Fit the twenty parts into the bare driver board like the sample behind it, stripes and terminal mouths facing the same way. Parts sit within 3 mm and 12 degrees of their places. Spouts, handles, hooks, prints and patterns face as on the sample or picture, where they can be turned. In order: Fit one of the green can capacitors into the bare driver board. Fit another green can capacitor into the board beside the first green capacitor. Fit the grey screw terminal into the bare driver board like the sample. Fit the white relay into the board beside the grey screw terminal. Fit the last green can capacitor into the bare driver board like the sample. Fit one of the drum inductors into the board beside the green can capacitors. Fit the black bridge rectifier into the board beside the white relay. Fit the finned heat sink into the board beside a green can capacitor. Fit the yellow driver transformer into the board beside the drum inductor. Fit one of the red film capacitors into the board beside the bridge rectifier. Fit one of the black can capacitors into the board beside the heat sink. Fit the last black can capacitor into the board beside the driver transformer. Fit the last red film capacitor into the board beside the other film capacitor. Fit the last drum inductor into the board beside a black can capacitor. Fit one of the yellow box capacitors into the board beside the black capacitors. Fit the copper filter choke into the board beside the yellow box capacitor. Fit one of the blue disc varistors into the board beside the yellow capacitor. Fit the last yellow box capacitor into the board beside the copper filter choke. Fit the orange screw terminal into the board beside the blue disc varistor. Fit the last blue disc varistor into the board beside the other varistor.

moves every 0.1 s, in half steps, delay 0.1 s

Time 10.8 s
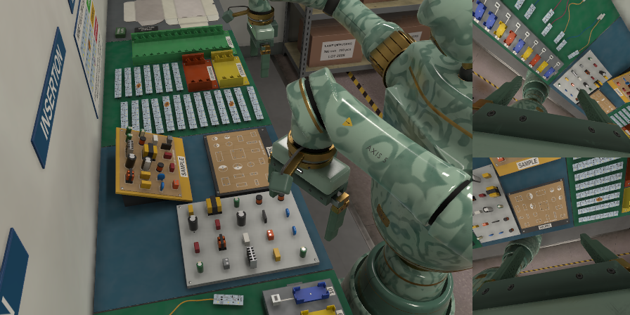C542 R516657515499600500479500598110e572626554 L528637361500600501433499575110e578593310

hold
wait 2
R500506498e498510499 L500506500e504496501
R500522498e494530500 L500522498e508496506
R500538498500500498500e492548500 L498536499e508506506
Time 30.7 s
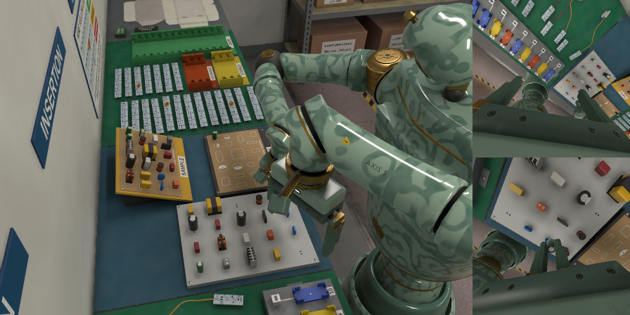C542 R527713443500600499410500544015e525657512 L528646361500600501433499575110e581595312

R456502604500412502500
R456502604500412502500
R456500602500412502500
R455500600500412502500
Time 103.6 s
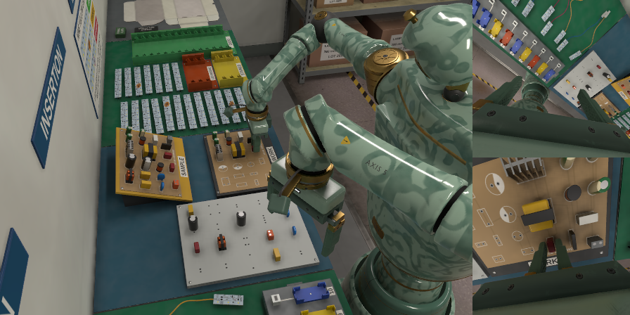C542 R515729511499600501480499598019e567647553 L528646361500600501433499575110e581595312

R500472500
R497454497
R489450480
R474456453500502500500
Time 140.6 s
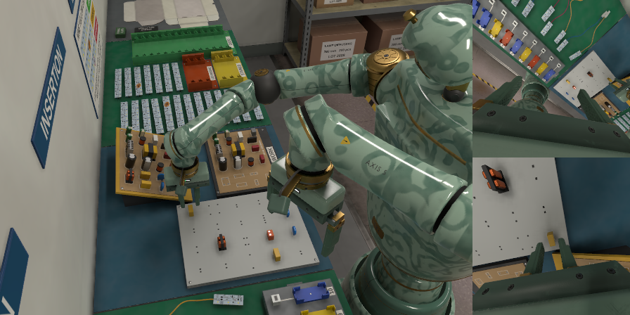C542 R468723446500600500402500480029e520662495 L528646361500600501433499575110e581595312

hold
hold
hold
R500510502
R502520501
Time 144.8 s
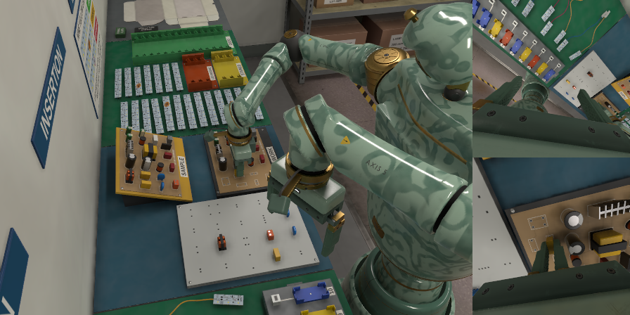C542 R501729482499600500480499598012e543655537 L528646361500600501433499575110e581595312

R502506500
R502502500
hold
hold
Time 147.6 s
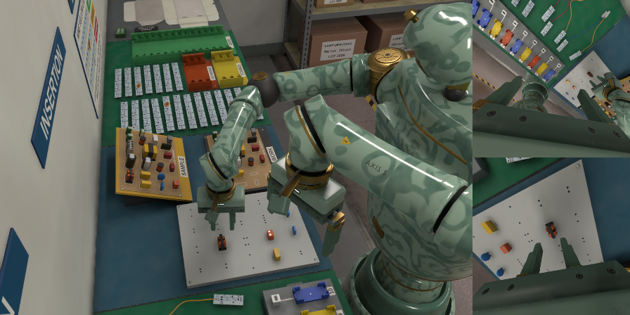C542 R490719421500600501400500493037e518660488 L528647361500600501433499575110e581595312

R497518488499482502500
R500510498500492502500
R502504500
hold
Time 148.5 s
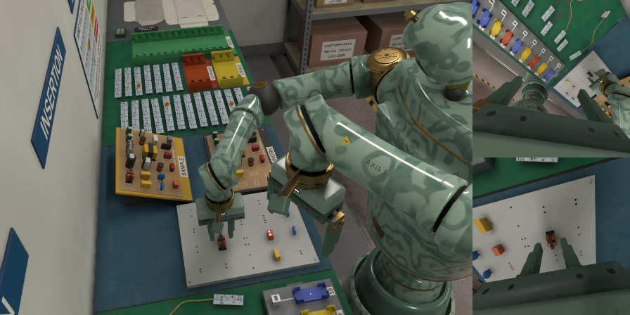C542 R490723418499600500402499480037e519664483 L528646361500600501433499575110e581595312

R500526498
R500518500
R502508501500500500464
hold
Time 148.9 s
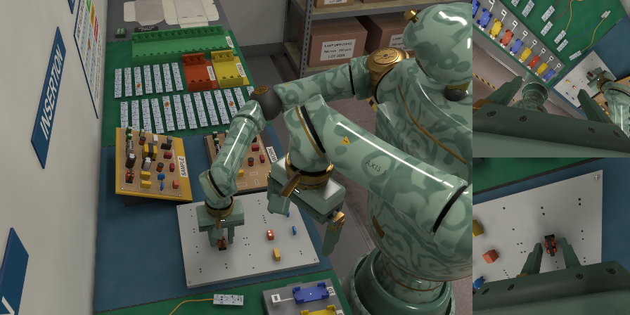C542 R489729418499600500402499480037e520667483 L528647361500600501433499575110e581595312

R500500500
hold
R500498500
R500490500
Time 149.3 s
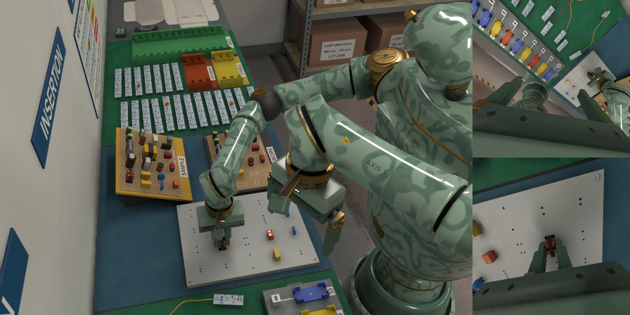C542 R490729418500600500402500480019e520667483 L528646361500600501433499575110e581595312

R500480502
R502462501
R501448506
R501442529
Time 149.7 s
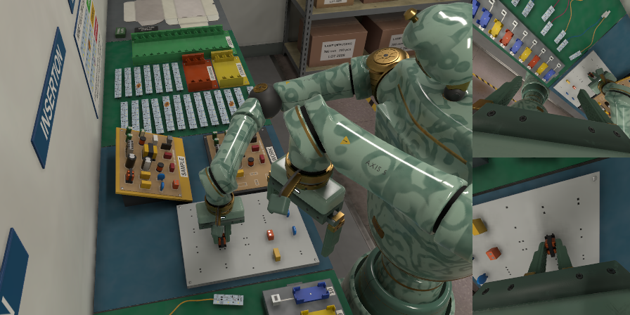C542 R490725418499600500402499480019e519665484 L528647361500600501433499575110e581595312

R500444558
R502464582
R504486598
R503498602
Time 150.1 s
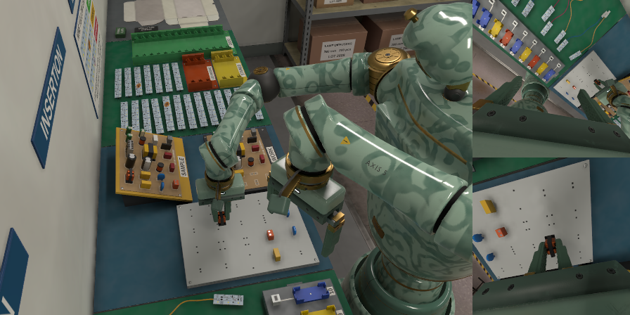C542 R490714429499600500402499480019e519659495 L528647361500600501433499575110e581595312

R501500603
R503500602
R504500604
R503502602
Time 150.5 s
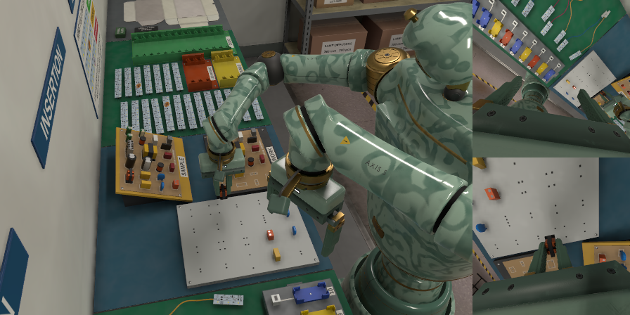C542 R490714451499600500402499480019e526658514 L528647361500600501433499575110e581595312

R504508596
R502520580
R501534560
R502542534
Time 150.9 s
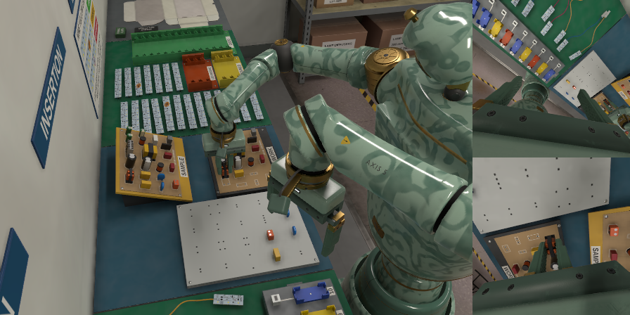C542 R491716472499600500402499480019e535657529 L528646361500600501433499575110e581595312

R501542512
R500530500
R501518498
R502508500
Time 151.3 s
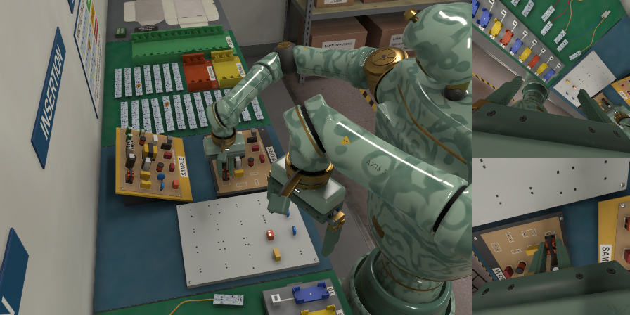C542 R491725476500600500402500480019e538661530 L528647361500600501433499575110e581595312

hold
hold
R500502502
R500506502
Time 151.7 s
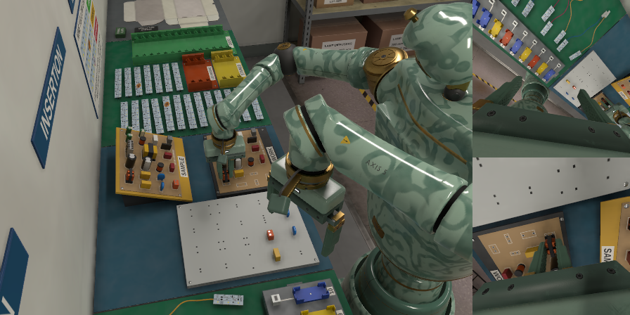C542 R491726476499600500402499480019e538661530 L528646361500600501433499575110e581595312

R500508500
R501508496
R501512498
R500514502
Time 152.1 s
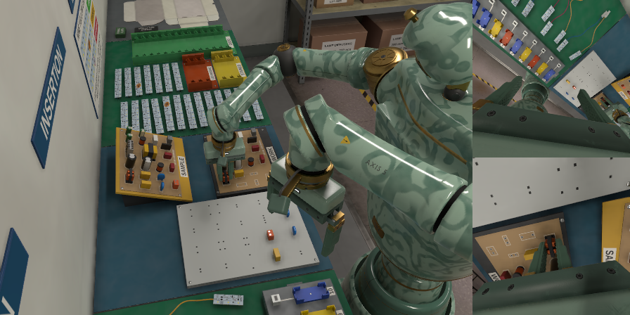C542 R491728476499600500402500480019e538662530 L528646361500600501433499575110e581595312

R500510502
R500502500
hold
hold
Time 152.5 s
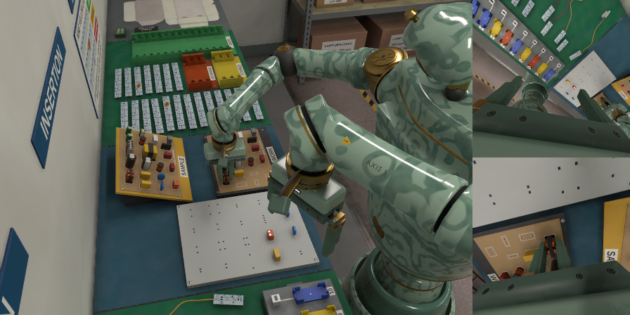C542 R491729476500600500402500480019e538663530 L528647361500600501433499575110e581595312

hold
R500502500500500502510
R500502500500500502507
R500502500500500500500
R500498500
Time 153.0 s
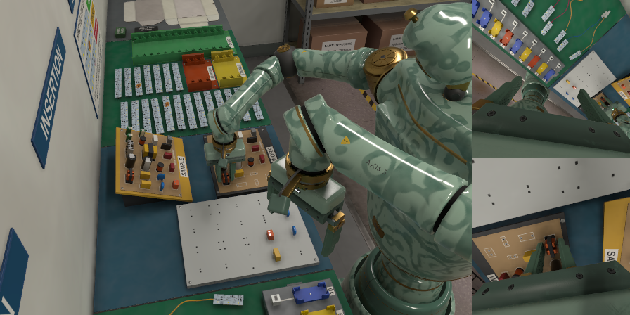C542 R491729476499600501402499480026e538663530 L528647361500600501433499575110e581595312

R500492500
R500486502
R502472500
R504456499
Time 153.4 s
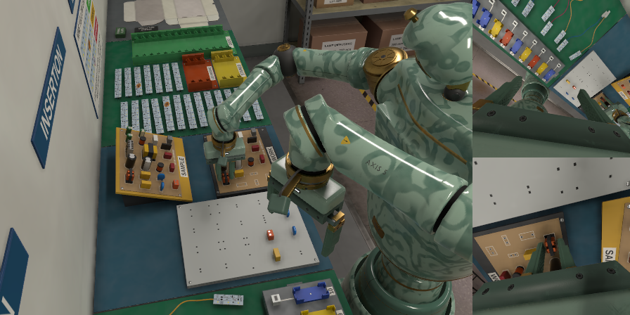C542 R491727476499600500402499480026e538662530 L528646361500600501433499575110e581595312

R519450487
R547454465
R566468450500500500497
R577486444
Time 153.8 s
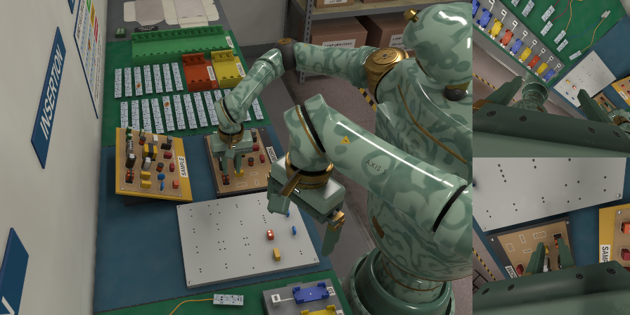C542 R498717471498600500402498480026e538658531 L528646361500600501433499575110e581595312

R584496440
R583498438
R582500440500500498500
R584500440
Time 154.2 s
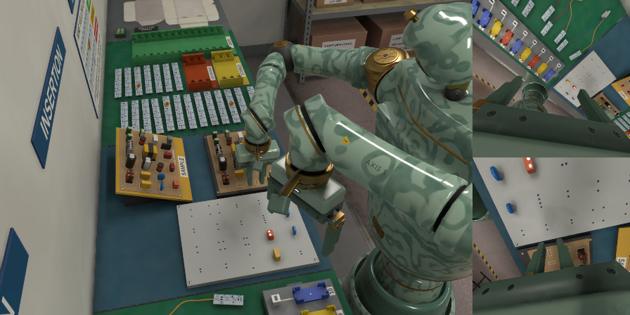C542 R515717458498600500402498480023e535658528 L528646361500600501433499575110e581595312

R577502444500500498500
R566510450
R554520462
R539526474
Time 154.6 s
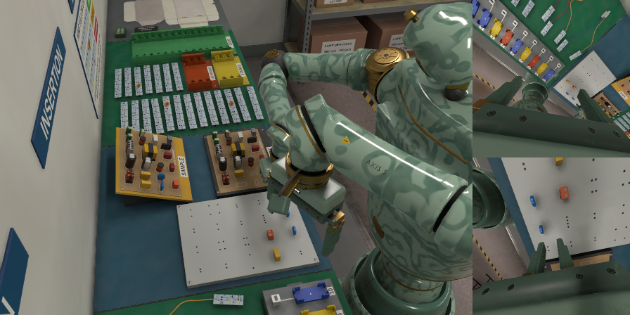C542 R530718446498600500402498480023e529661519 L528646361500600501433499575110e581595312

R521526484
R509520494
R504512499
hold
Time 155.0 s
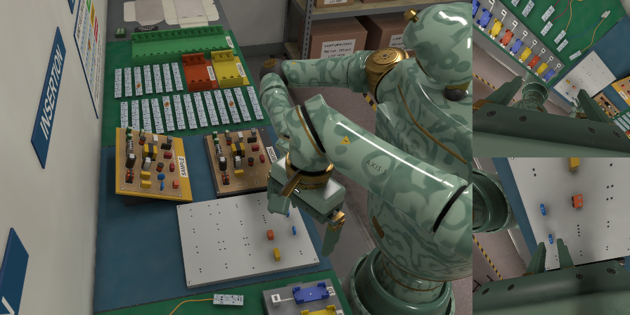C542 R534724443499600500402499480023e528665514 L528646361500600501433499575110e581595312

hold
hold
R500512500
R500524500
R500528500
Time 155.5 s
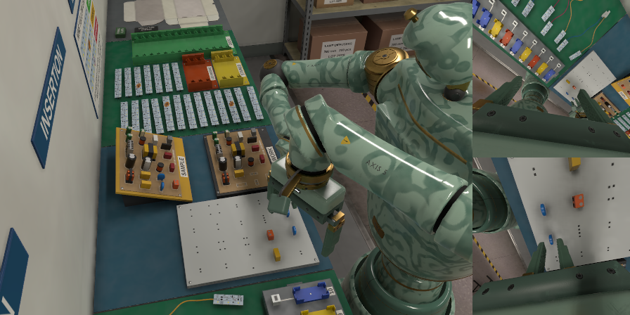C542 R534725443499600500402499480023e528666514 L528646361500600501433499575110e581595312

R500526500
R502518500
R502508500500500500477
hold
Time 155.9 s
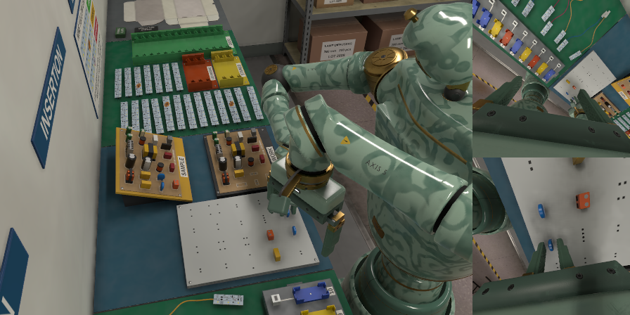C542 R534730443499600500402499480023e530670514 L528647361500600501433499575110e581595312

hold
hold
R500498500
R500492500
R500482500
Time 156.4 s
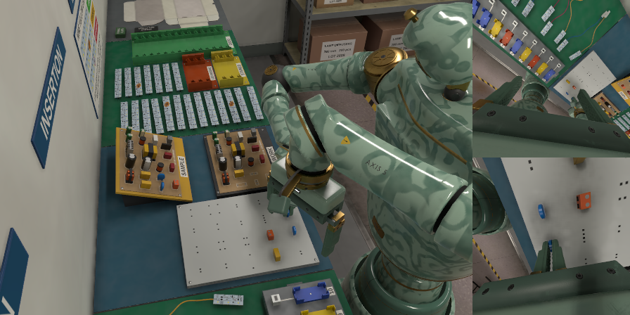C542 R534731443499600500402499480006e530670514 L528647361500600501433499575110e581595312

R500468502
R499456504500502500500
R492446517500514500500
R482444534500530498500
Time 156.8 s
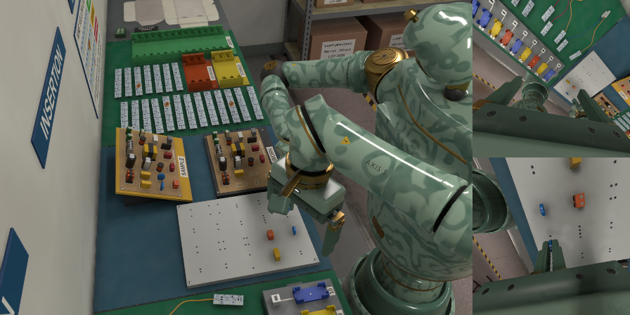C542 R534724444499600500402499481006e528665515 L528647361500600501433499575110e581595312

R472460552501556498500
R464480569502578500500
R461492574502588500500
R459498576500592500500
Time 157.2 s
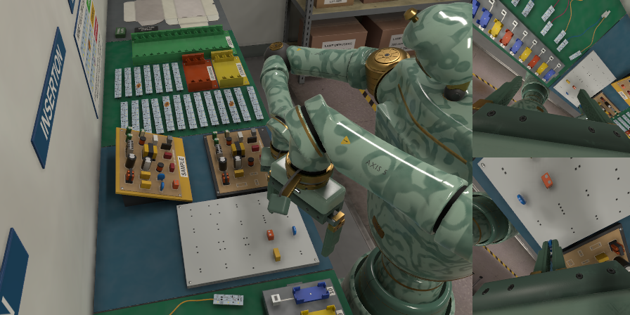C542 R528716454499600500402499520006e533656526 L528647361500600501433499575110e581595312

R459500576500592500500
R459502576500590500500
R461504574502586500500
R462510571502580500500
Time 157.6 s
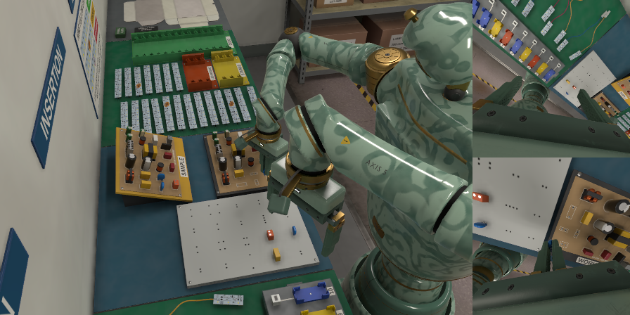C542 R519715471500600500438500578006e543652538 L528646361500600501433499575110e581595312

R471524555500558502500
R479538540500534502500
R491540521500514502500
R499536504
